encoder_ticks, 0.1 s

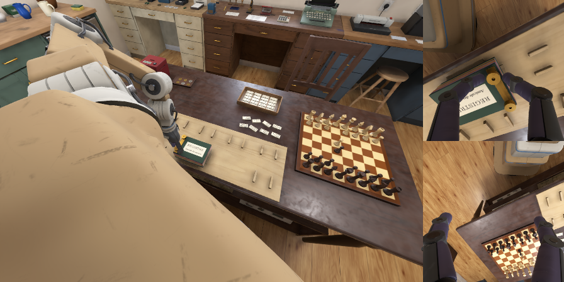R joints 131 37 -104 120 -84 33 81, 325 -247 351, 0 0 -100, 0 100 0, 126, tips 0 -74 146, 0 74 147. L joints 3 90 -42 137 -61 -28 45, 144 423 77, 0 1 -100, -9 100 1, 27, tips 0 22 147, 0 -21 147. Torso joints 540. Base. Head 52 56. Camera 61 57 637, 34 44 -83, 79 -62 0
3536,2464,865,3409,1097,2422,2970,126,0,-74,146,0,74,147,2077,3071,1573,3608,1357,1724,2556,27,0,22,147,0,-21,147,540,0,0,2048,2640,2686

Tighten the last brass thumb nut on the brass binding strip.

3536,2464,865,3409,1097,2422,2970,126,0,-74,146,0,74,147,2077,3067,1574,3602,1354,1729,2883,27,0,23,147,0,-21,147,540,0,0,2048,2639,2686
